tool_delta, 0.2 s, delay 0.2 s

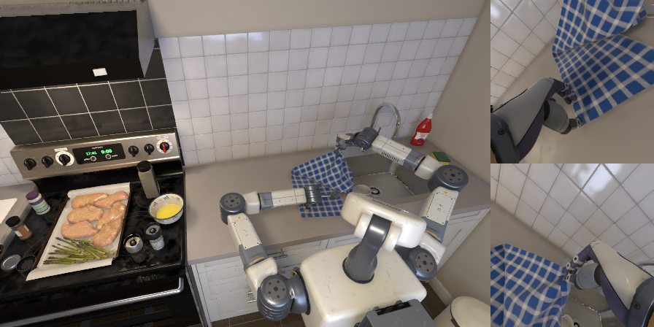R 461 768 1070, -6 97 25, -21 -26 94, 0, tips 15 35 126, 24 49 125, 7 52 127, -10 43 56, -22 42 51. L 265 933 827, 0 100 0, 1 0 -100, 36, tips 15 -21 125, 24 -72 125, 6 -72 125, -10 -40 66, -21 -39 60. Base. Camera 1878, -1 62 78, 100 2 0

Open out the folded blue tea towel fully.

R500500500t502516495i498494498m499492496r500500500l501499501 L501501520500500501500t500500500i500500500m500500500r500500501l500500500
